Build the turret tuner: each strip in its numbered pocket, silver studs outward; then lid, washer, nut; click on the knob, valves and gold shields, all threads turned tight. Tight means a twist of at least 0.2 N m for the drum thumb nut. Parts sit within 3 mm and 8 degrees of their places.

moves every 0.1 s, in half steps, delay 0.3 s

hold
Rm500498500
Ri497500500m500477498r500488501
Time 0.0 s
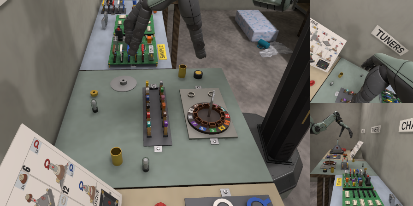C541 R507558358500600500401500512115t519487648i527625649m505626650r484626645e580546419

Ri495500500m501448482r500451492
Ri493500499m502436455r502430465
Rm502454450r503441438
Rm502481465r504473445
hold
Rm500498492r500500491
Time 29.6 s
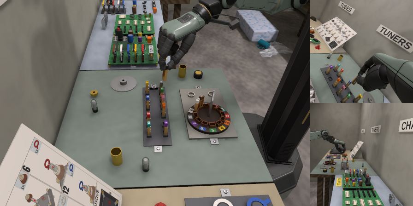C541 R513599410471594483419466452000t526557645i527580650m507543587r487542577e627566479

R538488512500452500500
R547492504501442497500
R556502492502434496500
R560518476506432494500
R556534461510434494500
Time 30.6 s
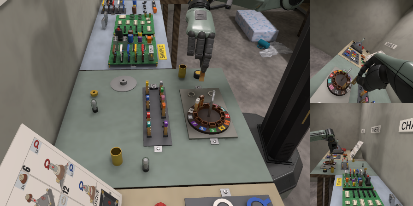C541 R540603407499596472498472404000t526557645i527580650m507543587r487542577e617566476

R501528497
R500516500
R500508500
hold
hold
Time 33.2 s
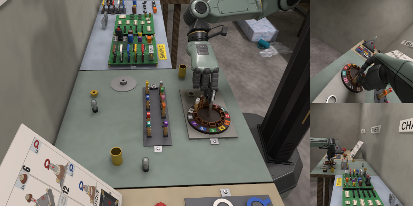C541 R543623403502597478506478403000t526557646i526593650m507543587r487542577e615566474

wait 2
R499482503500502500500
R494466506499508498500
R481470504500528496500
R469484502500548493500
R463494504500562493500
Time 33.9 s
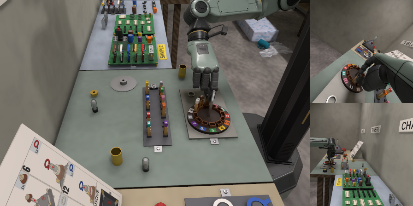C541 R542620403502597478504478403000t526557645i527588650m507543587r487542577e616566475

R458498504499568491500
R462500502498564492500
R463502501497558495500
R466504502495554496500
R468504501496550498500
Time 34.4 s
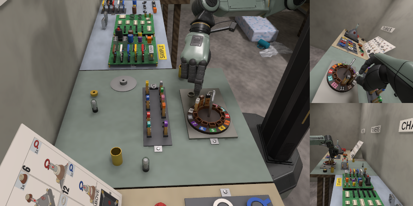C541 R534617404499597477460479411000t526557645i527588650m507543587r487542577e622566477

R472506500496546498500
R474506499496544498500
R474508499496544498500
R474508499496542498500
R476508498496540498500
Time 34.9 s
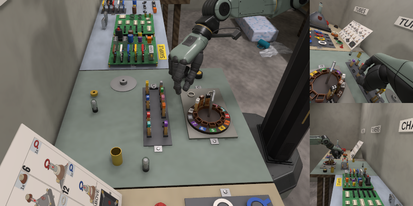C541 R525617405493597476421479442000t526557645i527588650m507543587r487542577e626566479

R476510498496540498500
R476512498497540499500
R477512497496536500500
R482516497496528500500
R487522498498516501500
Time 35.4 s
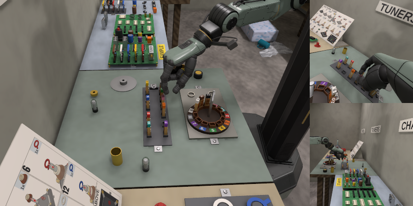C541 R516620404485596476404481482000t526557645i527588650m507543587r487542577e623566477

R493524500500506500500
R496520500
R498512501
hold
hold
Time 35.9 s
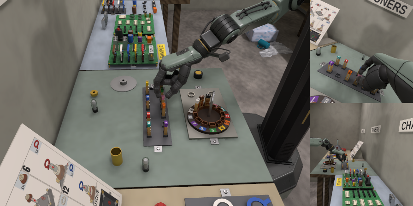C541 R513625404481595477402481500000t526557645i527588650m507543587r487542577e620566475

R500500500
hold
Ri500491500
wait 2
Ri500495500
Rt500502500i500493500
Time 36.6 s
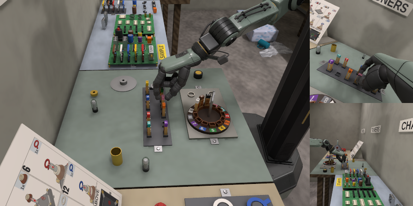C541 R512626404481595477402481499000t526557645i527586650m507543587r487542577e619566475

Rt501503500i501492500
Rt501505499i500491499
R500502500t501507498i500492498
Rt500508496i499493497
hold
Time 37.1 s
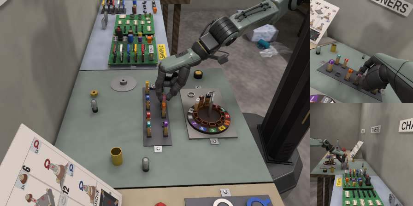C541 R512626404481595477402480499000t526555646i527579651m507543587r487542577e619566475

hold
hold
R498480501501498497500
R499458505500496493500
R503444517501490486500
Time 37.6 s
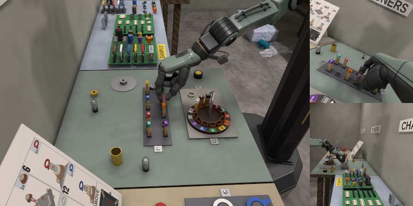C541 R512626404481595477402480499000t526557645i527580650m507543587r487542577e619566475

R508440528502482480500
R516438535504474479500
R528438539503464482500
R542440538504458484500
R555442530503450486500
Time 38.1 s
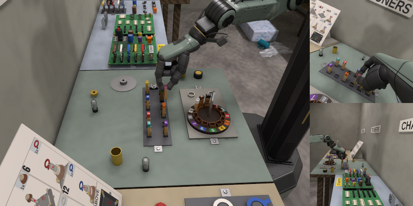C541 R513615407492597477401490492000t526557645i527580650m507543587r487542577e619566475

R565448519504442491500
R575460501501438497500
R579476480497438502500
R578500460490442506500
R572524449485448509500
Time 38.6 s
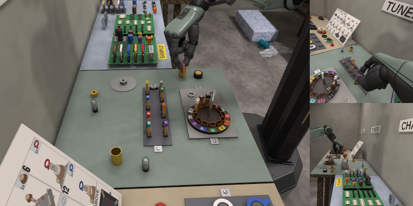C541 R529598416514597483416503446000t526557645i527580650m507543587r487542577e621566477

R557550452481462511500
R540568462480476510500
R526568477481486507500
R513560490484496505500
R505544497490500503500
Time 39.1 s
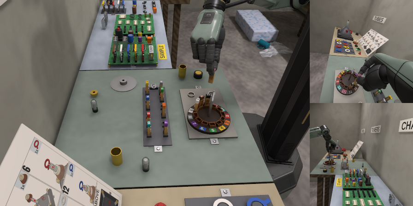C541 R548603405514597479449488415000t526557645i527580650m507543587r487542577e629566480

R503530501
R501518502
R501510502
hold
R500500500
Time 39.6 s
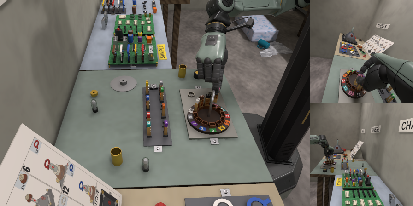C541 R550615402511595470453479414000t526557645i527580650m507543587r487542577e632565481

hold
hold
R500502500503504498500
R499504498507508496500
R500506500505508497500
R500508500503506498500
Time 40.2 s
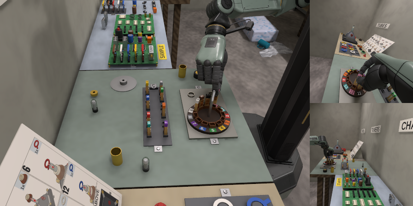C541 R550617402511595471453479414000t526557645i527580650m507543587r487542577e632565481

R500510500
R500510500
R500512500
R500516500
R500516500
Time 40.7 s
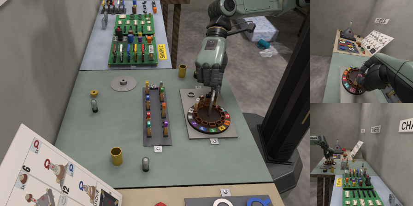C541 R550619402512596473448483416000t526557645i527580650m507543587r487542577e632565482

R500512500
hold
hold
hold
Rt501501500i500512500
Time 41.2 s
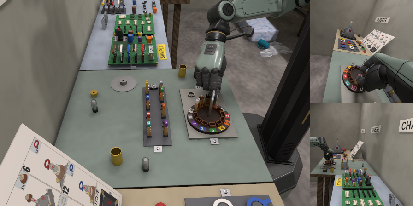C541 R550622402512596473448483416000t526557645i527580650m507543587r487542577e632565482

Ri500513499
Ri499513499
Ri500505500
Ri500498501
Ri501495501
Ri500495500
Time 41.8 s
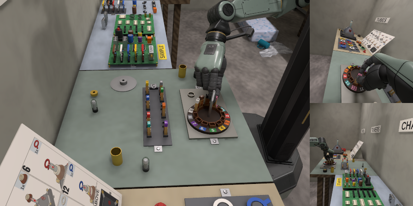C541 R550622402512596473448483416000t527558645i527593649m507543587r487542577e632565482

hold
hold
R499482503501502502500
R491466505501506502500
R465466500503518505500
R439476495506532510500
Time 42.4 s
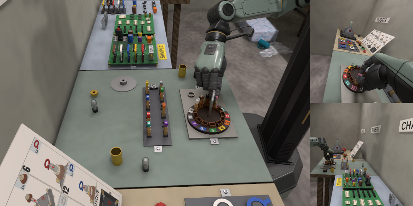C541 R550622402512596474448483416000t527558645i527588650m507543587r487542577e633565482

R429484487509538511500
R427490479510540513500
R430492472510540513500
R435494467511538510500
R438498463511538510500
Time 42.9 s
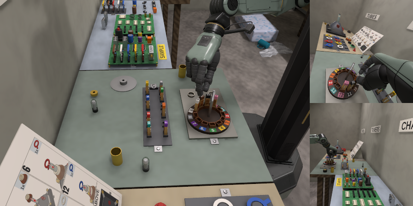C541 R536615401499597477430483431000t527558645i527588650m507543587r487542577e628566481

R440500454511538510500
R441502449512538509500
R442506446512538509500
R447510443514536508500
R452512440513534506500
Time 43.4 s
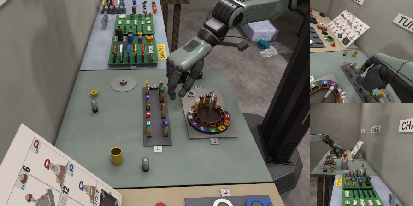C541 R518615391485598490411482459000t527558645i527588650m507543587r487542577e614565469

R459514443510530505500
R466522451509526504500
R476526463508518502500
R488528479503508501500
R493528492500502500500
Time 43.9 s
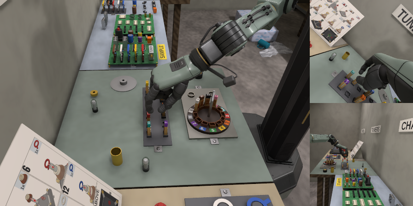C541 R505618378479598506403481484000t527558645i527588650m507543587r487542577e600560450

R497522499
R498512501
hold
hold
R500500500
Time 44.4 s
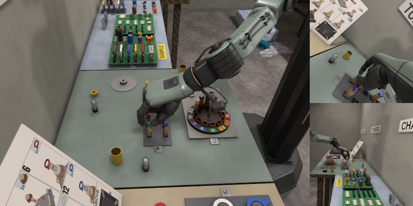C541 R501625373480597511402480492000t527558645i527588650m507543587r487542577e594554440

hold
Ri500491500
hold
hold
Rt499500499i500494499
Ri500492499
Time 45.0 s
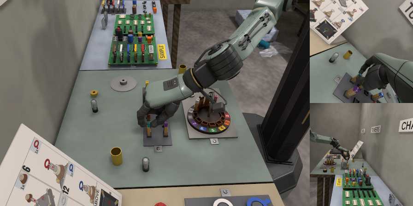C541 R501626373479597511402480492000t527558645i527584650m507543587r487542577e593554440

Ri500491498
Rt500504498i501491498
Rt500506497
Rt499509496i500494498
hold
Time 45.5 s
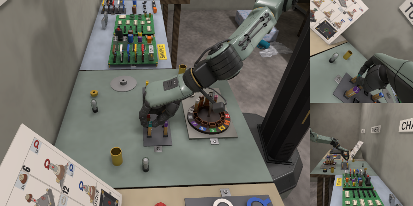C541 R501625373479597511402480492000t526555645i527579650m507543587r487542577e593554440

hold
R503478501
R506452499499500503500
R524428493501496509500
R546414487500492512500
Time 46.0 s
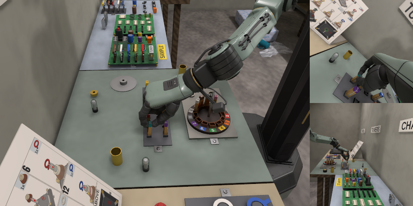C541 R501626373479597511402480492000t526556645i528579650m507543587r487542577e594554440

R570416484498486513500
R589430486498482513500
R603450496499478510500
R610466508500476507500
R610484527498474504500
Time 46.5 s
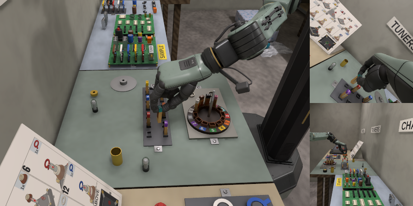C541 R511606370471595508405472486000t525556645i528579650m507543587r487542577e602559446

R606500544500472500500
R594514563502472496500
R580524575502474492500
R564538583503478489500
R547548582504480488500
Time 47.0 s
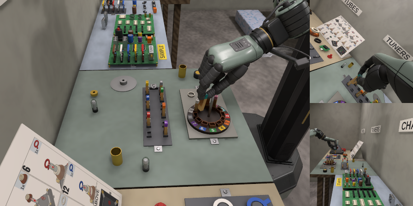C541 R540598374464593499413466465000t525556644i528579650m507543587r487542577e619565468

R529552564506486487500
R515550545507492489500
R505540523507496491500
R500530507503500493500
R498518501
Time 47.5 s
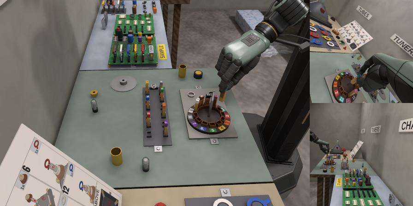C541 R556608395473596496419475447000t525556644i528579650m507543587r487542577e631564494

R500510500
hold
hold
hold
R502502499500512500500
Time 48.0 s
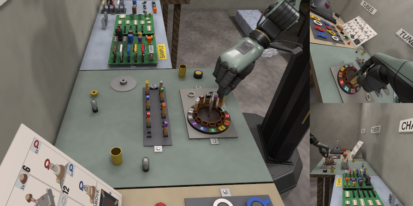C541 R557616398478598498418481446000t525556644i528579650m507543587r487542577e632564495

R503506498499524503500
R502508496498522504500
R502510496497516502500
R502510499
R501512502
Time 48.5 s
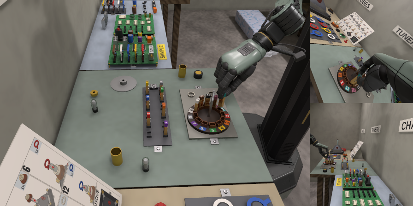C541 R557617397476597500412479457000t525556644i528579650m507543587r487542577e630564493

R498514501
R500516500
R500516500
R500512500
R500506500
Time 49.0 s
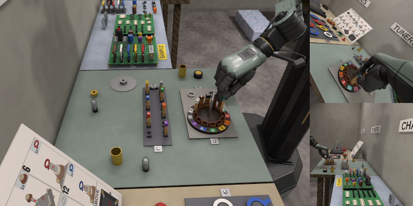C541 R557621397476597500411478460000t525556644i528579650m507543587r487542577e629565493

hold
hold
Rt503501501i500509500
Rt504502501i500513499
Rt505502501i499512499
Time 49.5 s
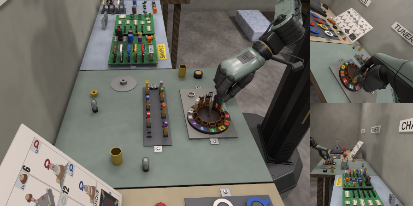C541 R557622397476597500411478460000t525556644i528579650m507543587r487542577e629565492

Rt502501500i500508499
Rt499500500i500500501
Rt496499499i500496501
Rt497499499
Ri500497500
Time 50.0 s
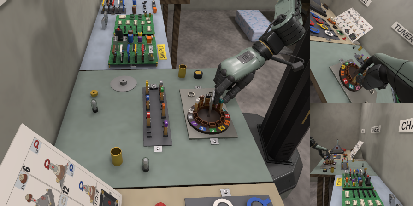C541 R557622397476597500411478460000t529558645i528593649m507543587r487542577e629565493

hold
Rt501500500
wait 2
R502480503499500503500
R498462508499502505500
R472462524495504510500
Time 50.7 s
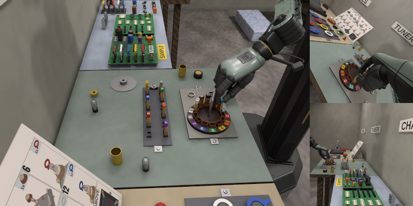C541 R557622397476597500411478460000t527557645i527589650m507543587r487542577e629565492

R441472538492508514500
R416484539491512512500
R398494529492516510500
R389502509494518506500
R389508490495520503500
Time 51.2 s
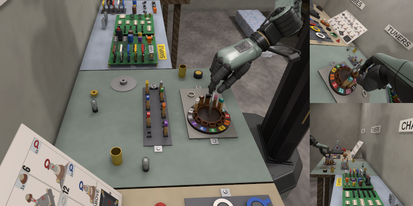C541 R551615402469595498412471464000t527557645i527589650m507543587r487542577e632564495

R392512467495520499500
R399516449495520496500
R412516436498518492500
R424516429498516489500
R439516429497512488500
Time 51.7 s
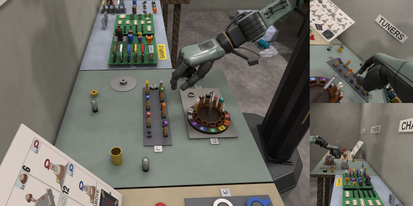C541 R521616403466594497408466481000t527557645i527588650m507543587r487542577e624566479

R456516438498508485500
R473520463499506487500
R487522487
R496520498499500498500
R497512499
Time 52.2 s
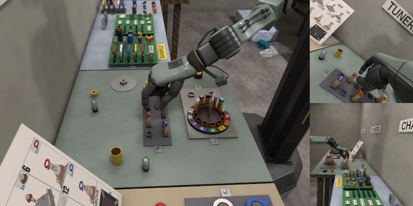C541 R503621385477597499403477494000t527557645i527588650m507543587r487542577e603561455

R498508501
R500504500
hold
hold
Ri500495500
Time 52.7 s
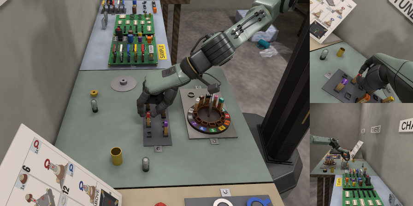C541 R501626383480598499402480495000t527557645i527588650m507543587r487542577e599560452

Ri500491500
hold
Ri500495500
R500500500i500493500
Rt499501500i499492499
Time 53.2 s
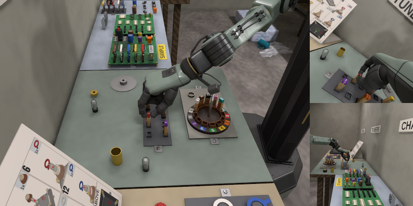C541 R501626383480598499402480495000t527557645i527582650m507543587r487542577e599560452

Rt499503500i499490499
Rt499505500i499491498
Rt500507498
Rt500509496i500494497
hold
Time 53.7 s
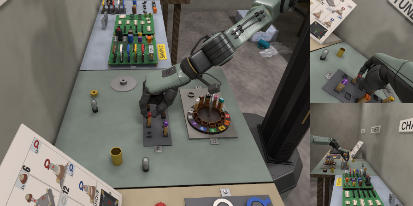C541 R501625383480598499402479495000t526555646i527578651m507543587r487542577e599560452

hold
R500478500
R505454497
R520432483
R540420469
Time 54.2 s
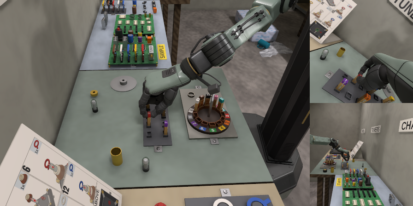C541 R501624383480598499402480495000t525557645i527580650m507543587r487542577e599560452

R561422461500502500500
R577432458500504500500
R593446465500504500500
R603458478499504498500
R610472497499506498500
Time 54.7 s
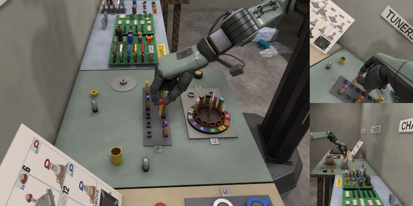C541 R514604375479598499402479497000t525557645i527580650m507543587r487542577e605561452

R610484513499506498500
R607502534500506500500
R598518551
R585536563501504497500
R570552565501504497500
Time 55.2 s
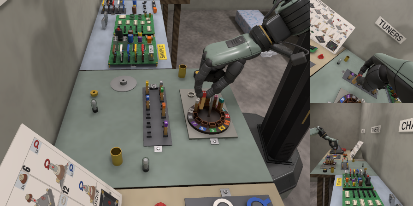C541 R543598376478598498402478502000t525557645i527580650m507543587r487542577e616564460

R547562551
R524560532
R509546515
R503530505
R501516502500502500500
